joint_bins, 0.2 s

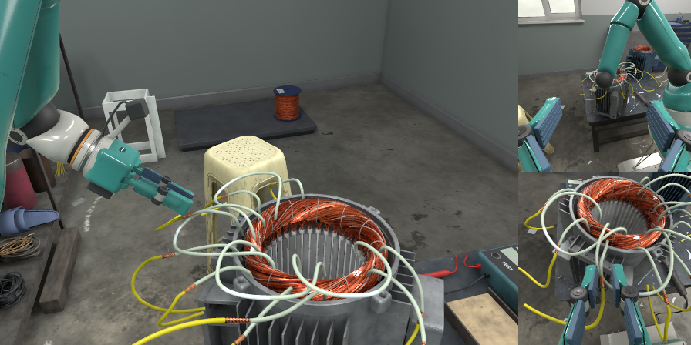R joints 2 31 128 -74 78 150, 351 -397 389, -21 -78 -59, -97 12 19, 17. L joints 3 26 85 57 95 66, 465 70 673, -22 -96 -16, -97 23 -4, 96. Torso joints 515. Camera -175 -411 739, 84 -17 -52, -23 -97 -4

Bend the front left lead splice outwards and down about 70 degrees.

113 111 126 144 139 113 151 128 128 128 128 128 128 255 128
